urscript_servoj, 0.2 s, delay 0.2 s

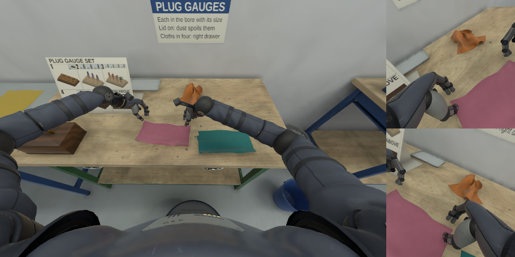R joints 55 20 -69 94 36 -70 73, 554 37 958, -12 32 -94, 99 5 -12, 29, tips 15 25 124, 24 69 126, 6 69 125, -10 40 66, -21 39 59. L joints 71 56 -87 85 89 -44 16, 589 270 958, -20 -24 -95, -95 27 13, 28, tips 14 -25 124, 24 -69 125, 7 -69 125, -10 -40 66, -22 -39 59. Torso joints 792. Base. Head 0 54. Camera 123 0 1493, 58 0 -81, 0 -100 0
servoj([0.9574, 0.3422, -1.2126, 1.6422, 0.6305, -1.2283, 1.2708]) # right
rq_move(179) # right
set_thumb([0.015, 0.025, 0.124]) # right
set_index([0.024, 0.069, 0.126]) # right
set_middle([0.006, 0.069, 0.125]) # right
set_ring([-0.010, 0.040, 0.066]) # right
set_little([-0.021, 0.039, 0.059]) # right
servoj([1.2465, 0.9850, -1.5237, 1.4860, 1.5505, -0.7700, 0.2819]) # left
rq_move(179) # left
set_thumb([0.014, -0.025, 0.124]) # left
set_index([0.024, -0.069, 0.125]) # left
set_middle([0.007, -0.069, 0.125]) # left
set_ring([-0.010, -0.040, 0.066]) # left
set_little([-0.022, -0.039, 0.059]) # left
set_torso([0.792])
set_base([0.000, 0.000, 0.0000])
set_head([0.0015, 0.9493])

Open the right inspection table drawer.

servoj([0.9654, 0.3435, -1.2058, 1.6555, 0.6392, -1.2457, 1.2724]) # right
set_index([0.024, 0.068, 0.126]) # right
set_middle([0.006, 0.068, 0.125]) # right
set_little([-0.022, 0.039, 0.060]) # right
servoj([1.2560, 0.9937, -1.5176, 1.5006, 1.5500, -0.7852, 0.2899]) # left
set_thumb([0.015, -0.026, 0.124]) # left
set_index([0.024, -0.068, 0.125]) # left
set_middle([0.007, -0.068, 0.125]) # left
set_little([-0.021, -0.040, 0.058]) # left
set_base([0.000, 0.000, -0.0004])
